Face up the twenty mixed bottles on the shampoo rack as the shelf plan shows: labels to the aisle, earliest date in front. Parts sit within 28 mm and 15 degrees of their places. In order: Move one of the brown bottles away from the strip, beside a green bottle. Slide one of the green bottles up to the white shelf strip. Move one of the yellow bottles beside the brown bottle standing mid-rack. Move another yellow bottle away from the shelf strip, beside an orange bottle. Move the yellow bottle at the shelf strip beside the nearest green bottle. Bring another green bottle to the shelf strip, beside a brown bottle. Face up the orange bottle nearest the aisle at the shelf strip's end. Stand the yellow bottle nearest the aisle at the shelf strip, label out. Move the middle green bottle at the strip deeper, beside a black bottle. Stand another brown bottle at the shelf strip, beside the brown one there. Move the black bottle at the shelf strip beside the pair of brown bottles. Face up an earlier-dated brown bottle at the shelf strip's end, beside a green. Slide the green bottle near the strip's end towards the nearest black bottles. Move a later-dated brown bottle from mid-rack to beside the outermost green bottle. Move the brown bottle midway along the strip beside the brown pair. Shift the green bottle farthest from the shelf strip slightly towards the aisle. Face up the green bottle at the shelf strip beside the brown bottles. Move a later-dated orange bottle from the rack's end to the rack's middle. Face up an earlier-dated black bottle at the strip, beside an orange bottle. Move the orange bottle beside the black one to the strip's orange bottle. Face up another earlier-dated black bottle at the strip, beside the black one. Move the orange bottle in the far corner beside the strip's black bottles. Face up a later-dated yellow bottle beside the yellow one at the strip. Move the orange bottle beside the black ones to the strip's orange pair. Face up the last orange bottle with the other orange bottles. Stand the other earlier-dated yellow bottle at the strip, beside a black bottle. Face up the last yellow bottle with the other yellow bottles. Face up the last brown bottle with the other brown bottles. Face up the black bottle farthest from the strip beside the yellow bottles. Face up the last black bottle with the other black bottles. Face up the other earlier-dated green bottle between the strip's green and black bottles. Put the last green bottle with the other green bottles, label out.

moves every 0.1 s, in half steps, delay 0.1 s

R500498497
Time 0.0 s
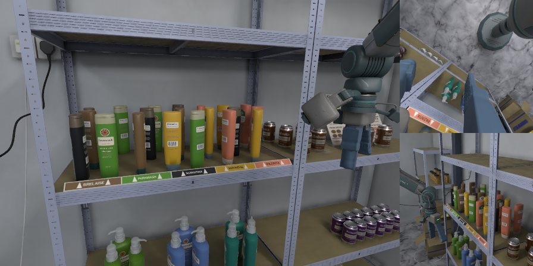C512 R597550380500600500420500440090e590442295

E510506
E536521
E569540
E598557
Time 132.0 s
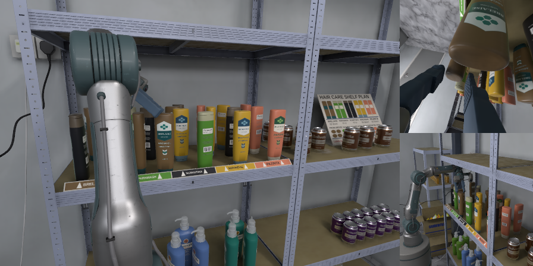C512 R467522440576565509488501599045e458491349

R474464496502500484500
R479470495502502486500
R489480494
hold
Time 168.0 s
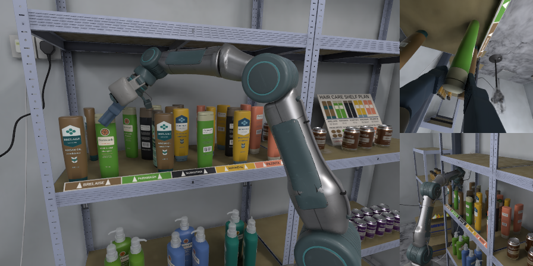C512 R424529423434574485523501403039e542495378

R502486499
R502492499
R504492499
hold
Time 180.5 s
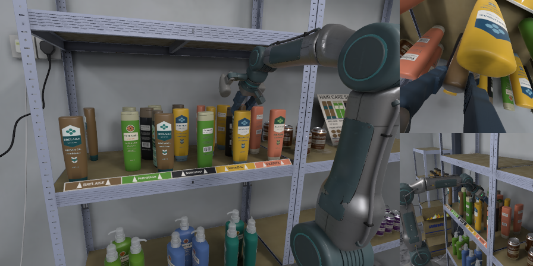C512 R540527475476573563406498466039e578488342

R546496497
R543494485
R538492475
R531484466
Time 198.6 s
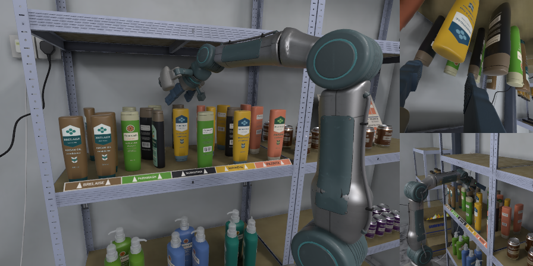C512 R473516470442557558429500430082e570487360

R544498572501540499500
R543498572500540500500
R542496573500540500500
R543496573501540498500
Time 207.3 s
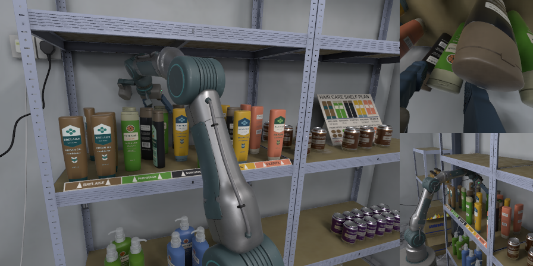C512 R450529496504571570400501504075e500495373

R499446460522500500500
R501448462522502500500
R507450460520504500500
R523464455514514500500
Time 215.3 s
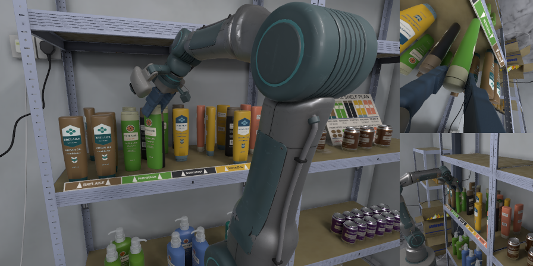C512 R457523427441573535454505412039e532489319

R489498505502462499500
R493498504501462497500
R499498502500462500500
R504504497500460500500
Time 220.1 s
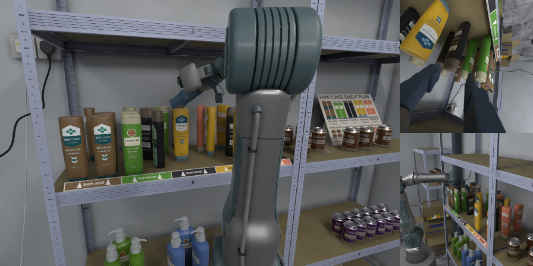C512 R481516436426558534459501409053e521489320

R548498525500540500500
R548500527502540499500
R546498528502540499500
R544498527502540499500
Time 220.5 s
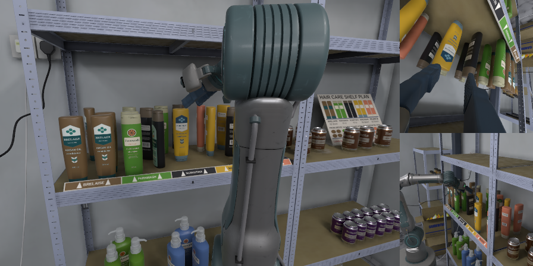C512 R491516442438557554435501424053e520490314

R544496528500540500500
R545496529500540500500
R546498533501540499500
R546498532501540498500
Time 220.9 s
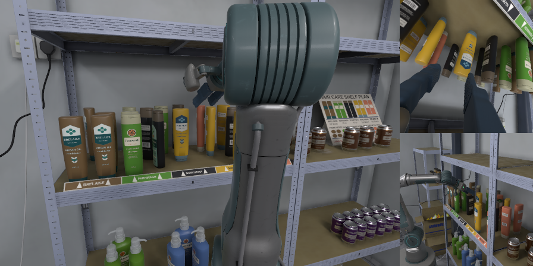C512 R501516448456557569416500446053e520491311

R545498534501540498500
R545498534500540500500
R545500537500540500500
R546498537501540498500
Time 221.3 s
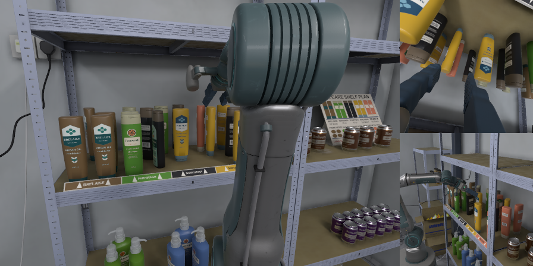C512 R511516456477558579404500472053e522491312

R547498539501538498500
R546498539500538500500
R546498542500540500500
R549496542500540498500
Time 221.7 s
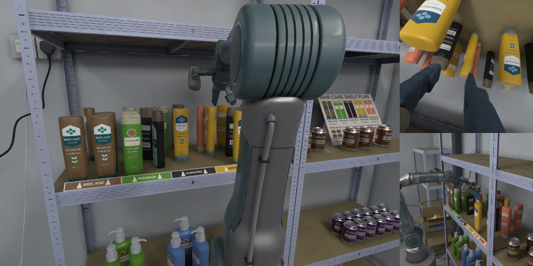C512 R520516464500558582400500500053e524489318

R548496542502540498500
R550498543502540498500
R550498542500540500500
R551498543500540500500
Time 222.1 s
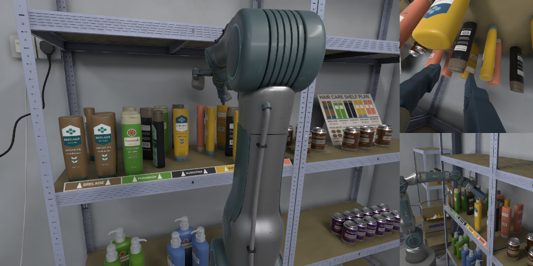C512 R531516474523558578404500528053e524487330

R552498544502540499500
R552498545501540497500
R555498546501540497500
R555498546502540499500
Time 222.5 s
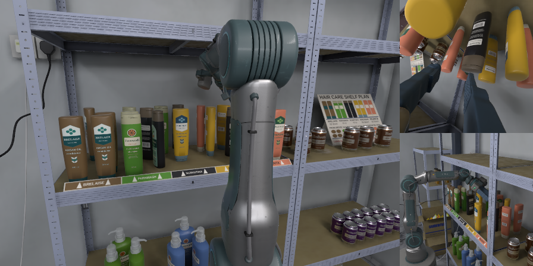C512 R542516484545558568416501554053e522487346

R556498546502540499500
R554498545502538499500
R551498541502536499500
R542498532501528499500
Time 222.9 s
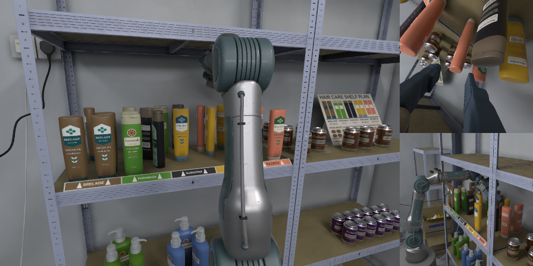C512 R553516494561558554434500575053e521490366

R531496522500520497500
R518496510501512498500
hold
R500496497
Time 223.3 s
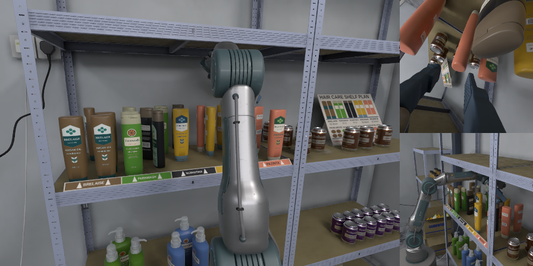C512 R558516498567558547442500582053e521493373

hold
hold
hold
hold
hold
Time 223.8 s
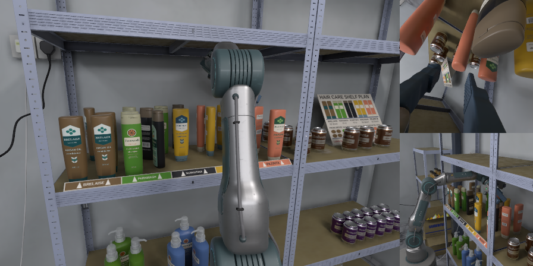C512 R558516498567557548442500581053e521493373

hold
R498498496
R497496498
R497496498
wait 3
R509516504495500506500
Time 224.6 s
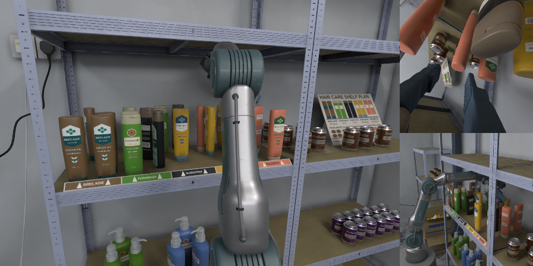C512 R557516498567557548442500581053e520493373

R522534511490498513500
R529546519488498516500
R530544517488500516500
R525536514490500513500
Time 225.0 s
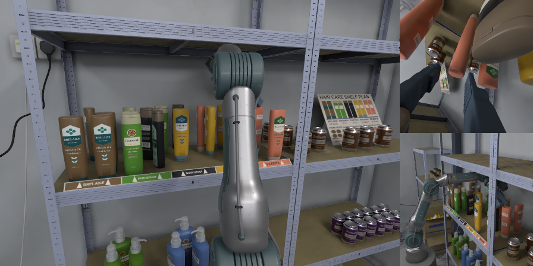C512 R562523501561566544441501581053e523495380

R520528510494500511500
R516520502496500509500
R513514500495500506500
R507506498
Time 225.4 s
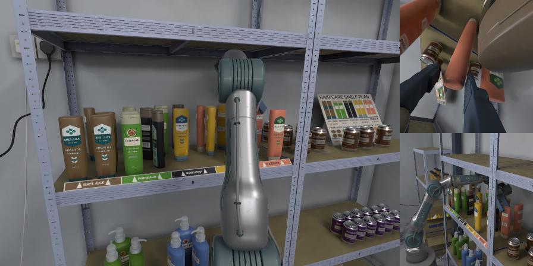C512 R566530503556573540441500581053e525497384

R502500497
hold
R500496497500500500460
R500496497500500500460
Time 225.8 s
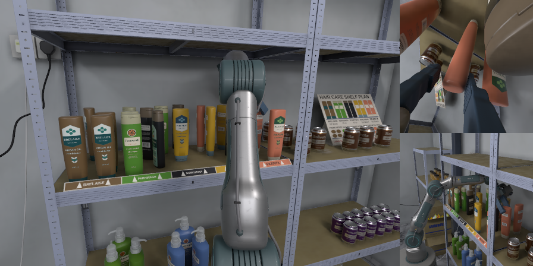C512 R567530503555573540441501581053e525497384

R498498496500500500460
R498498496500500500460
R498498496500500500490
R500498497500500500490
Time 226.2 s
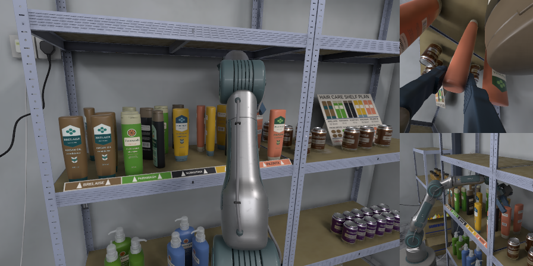C512 R567530503555573540441500581039e525497384

R500496497500500500490
R500484497
R498470496
R498472496
R495484496
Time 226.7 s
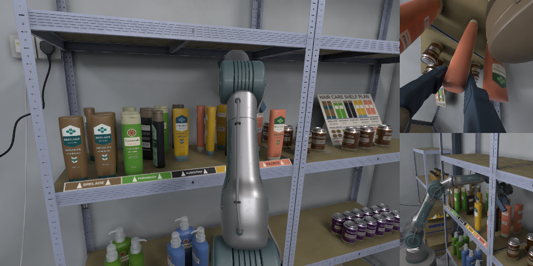C512 R567527503555574539441500581039e526498385

R497494498501500498500
hold
hold
hold
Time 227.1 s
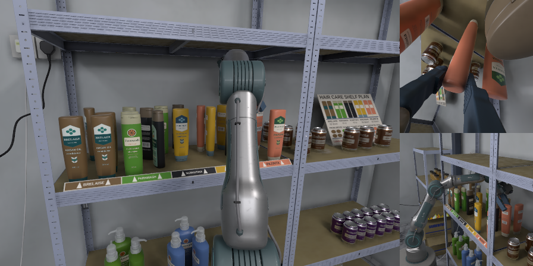C512 R567527503555573540441500581039e525497384

R498494483500492500500
R494494468500482500500
R490492451500472500500
R482492443499468502500
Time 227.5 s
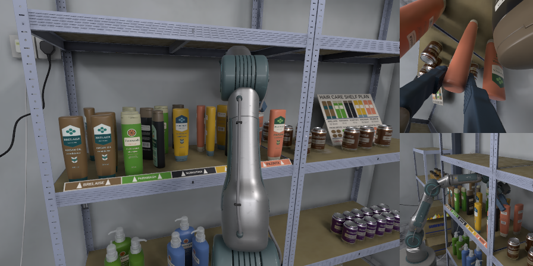C512 R566527498550573546432500573039e526493374

R473494441499464501500
R462496442499462501500
R460496442499462498500
R462496444499462498500
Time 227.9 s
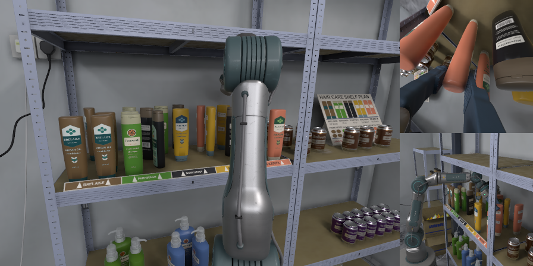C512 R559527486536573558415500552039e525488355

R463496447498462501500
R461494455498462501500
R451494467497466499500
R440496479499472498500
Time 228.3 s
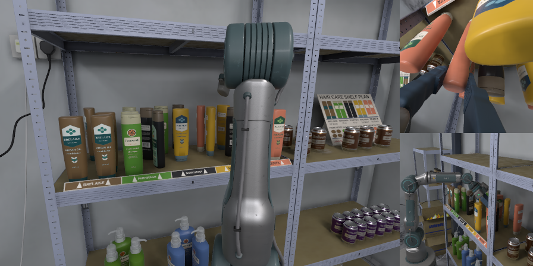C512 R551527477519573565404500528038e524487342

R435496489500480500500
R439496493500486500500
R444496494498490500500
R450496494500494500500
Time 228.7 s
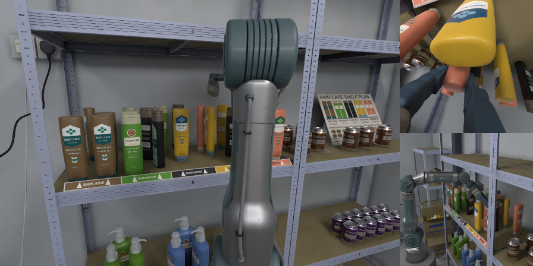C512 R538527476512574566401501517038e523487339

R457494496
R459494496
R457496494
R456496492500502500500
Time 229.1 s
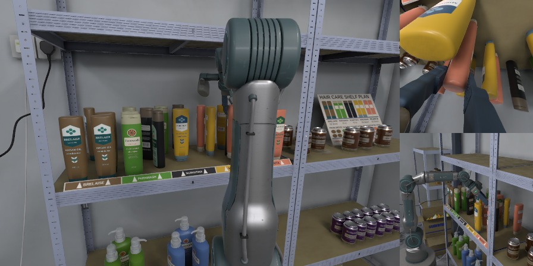C512 R529527476511574567401501516038e523487339

R454496488500506500500
R453496485500510502500
R452498480500516502500
R454496474500522500500
